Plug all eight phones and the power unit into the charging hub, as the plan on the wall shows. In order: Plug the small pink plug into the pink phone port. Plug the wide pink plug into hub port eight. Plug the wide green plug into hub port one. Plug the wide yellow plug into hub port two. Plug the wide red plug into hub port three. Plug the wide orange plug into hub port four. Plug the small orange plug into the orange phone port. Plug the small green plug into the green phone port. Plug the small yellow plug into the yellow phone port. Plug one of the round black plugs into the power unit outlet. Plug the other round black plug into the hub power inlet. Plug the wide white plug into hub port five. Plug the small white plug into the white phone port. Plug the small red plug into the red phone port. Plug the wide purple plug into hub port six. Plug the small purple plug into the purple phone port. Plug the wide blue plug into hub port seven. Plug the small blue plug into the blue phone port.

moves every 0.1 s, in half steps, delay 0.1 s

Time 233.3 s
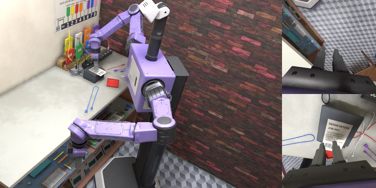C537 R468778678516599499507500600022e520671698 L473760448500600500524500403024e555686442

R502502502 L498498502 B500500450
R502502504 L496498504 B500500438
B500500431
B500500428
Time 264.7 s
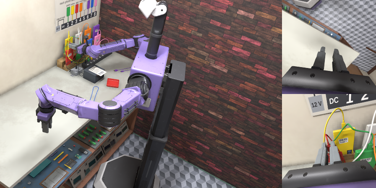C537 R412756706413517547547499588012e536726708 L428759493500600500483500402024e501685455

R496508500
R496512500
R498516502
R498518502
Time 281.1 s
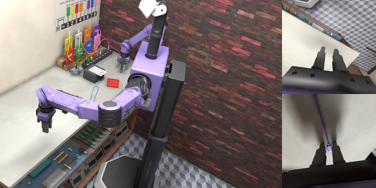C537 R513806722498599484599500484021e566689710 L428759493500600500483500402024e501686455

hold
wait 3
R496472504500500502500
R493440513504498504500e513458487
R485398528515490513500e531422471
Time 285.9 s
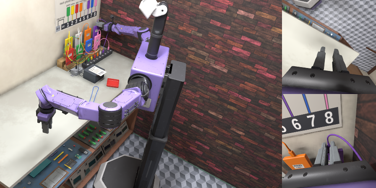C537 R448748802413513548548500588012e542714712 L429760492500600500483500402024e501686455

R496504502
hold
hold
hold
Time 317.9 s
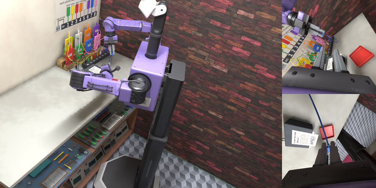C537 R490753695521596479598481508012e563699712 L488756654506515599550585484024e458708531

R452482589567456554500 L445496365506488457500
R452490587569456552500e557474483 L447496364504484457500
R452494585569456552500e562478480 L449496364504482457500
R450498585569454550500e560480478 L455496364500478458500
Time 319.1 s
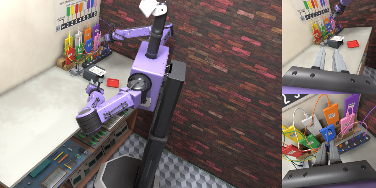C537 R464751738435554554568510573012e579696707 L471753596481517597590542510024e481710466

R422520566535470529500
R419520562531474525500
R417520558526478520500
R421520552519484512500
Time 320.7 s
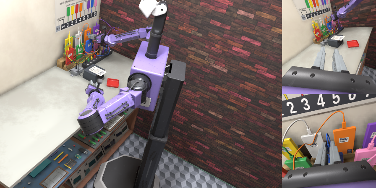C537 R439757757414521547548500588012e557705713 L470753595481517597590542511024e482710465

R500518500
R500520500
R500524500
R500528500
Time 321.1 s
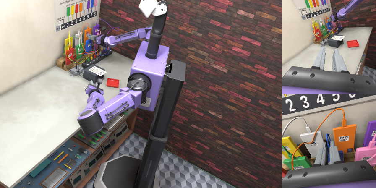C537 R439759757414520547548500588012e556705713 L470753595481517597590542511024e482710465

R500530500
hold
hold
R500512502
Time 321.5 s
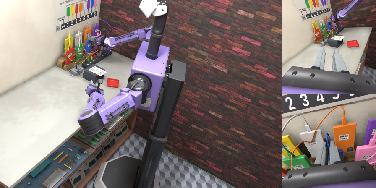C537 R439760757414518547548500588012e554706713 L471753594481517597590542511024e482710465

R500504502
R498502502
hold
hold
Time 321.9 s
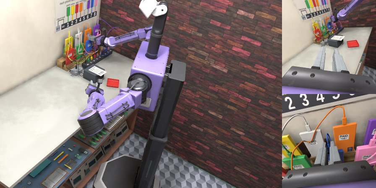C537 R439760757414520547548500588012e555706713 L470753595481517597590542511024e482710465

hold
hold
R500502500500500500510
hold
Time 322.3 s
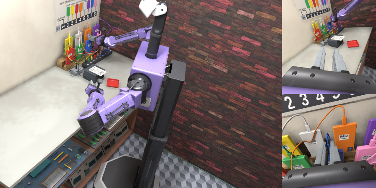C537 R439760757414520547548500588012e555705713 L470753595481517597590542511024e482710465

hold
hold
R514496495
R535490483
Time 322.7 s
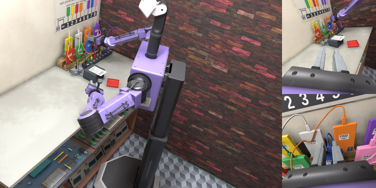C537 R439761757414520547548500588022e555705713 L470753595481517597590542511024e482710465

R565482468498500498500
R596474451497500494500
R619466439495500492519e634476467 Le500502500
R630462429493500489500e640462453
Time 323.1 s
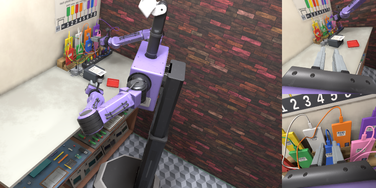C537 R449758752415522547548500588022e565705712 L470753595481517597590541510024e482710465

R636462425491500485500e633442441
R633462423488500479500
R620468428488498477500
R596476437490498479500
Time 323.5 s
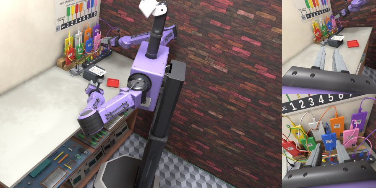C537 R470753741417532546549501587041e586697704 L470753595481517597590542510024e482710465

R566484454493498485500
R538492472
hold
hold
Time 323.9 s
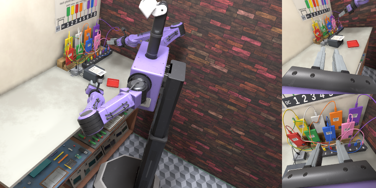C537 R481750734420540544548500588041e596687696 L470753595481517597590542511024e482710465

hold
hold
R500500500
hold
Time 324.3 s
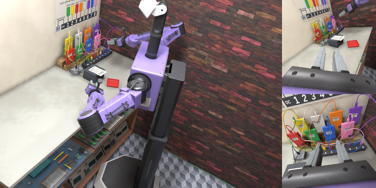C537 R481750734420541544548500588041e597686695 L470753595481517597590542511024e482710465

hold
hold
hold
hold
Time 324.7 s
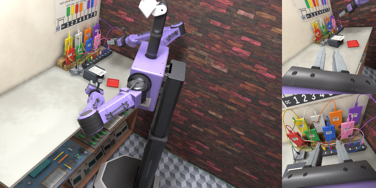C537 R481750734420541544548500588041e597686695 L470753595481517597590542511024e482710465

done
